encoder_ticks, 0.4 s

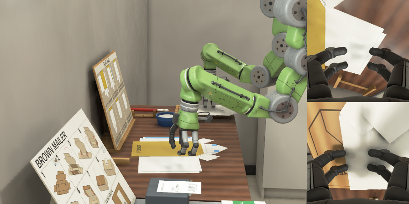R joints 41 -19 44 84 52 -138 -82, 343 -428 33, 0 -1 -100, -5 100 -1, 43, tips 18 -31 131, 18 28 130, -18 28 130, -18 -30 131. L joints 13 -13 26 103 131 137 50, 435 270 51, 15 -1 -99, -41 91 -7, 43, tips 18 30 131, 18 -29 130, -18 -30 131, -18 30 131. Torso joints 735. Base. Camera 359 1881 617, 10 -97 -24, -99 -10 0
2514,1827,2544,3004,2639,480,1120,43,18,-31,131,18,28,130,-18,28,130,-18,-30,131,2201,1899,2340,3221,3541,3602,2621,43,18,30,131,18,-29,130,-18,-30,131,-18,30,131,735,0,0,2048

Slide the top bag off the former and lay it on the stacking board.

2566,1998,2475,2878,2601,533,1010,28,18,-28,130,18,23,128,-18,23,128,-18,-23,128,2201,1897,2341,3222,3541,3602,2621,44,18,30,131,18,-30,130,-18,-30,130,-18,30,131,735,0,0,2048
